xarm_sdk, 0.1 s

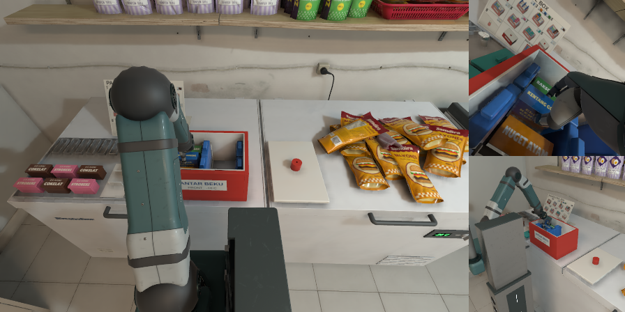R 146 -537 162, 12 0 -99, -4 -100 -1, 23, tips 15 20 124, 15 72 125, 7 45 63. Base. Head -90 48. Camera -60 93 865, 0 -67 -74, -100 0 0
arm.set_servo_cartesian([146.5, -536.7, 161.6, -179.6, -6.8, -2.1])
arm.set_gripper_position(208)
arm.move_thumb(15.4, 19.8, 124.2)
arm.move_index(15.0, 71.9, 125.1)
arm.move_middle(6.5, 44.8, 62.6)
base.move(0.0, 0.0, 0.0)
head.move(-90.0, 48.1)

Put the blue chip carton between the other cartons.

arm.set_servo_cartesian([146.4, -536.8, 147.5, -179.7, -6.8, -2.1])
arm.set_gripper_position(72)
arm.move_thumb(18.0, 47.9, 116.2)
arm.move_index(18.3, 44.3, 116.1)
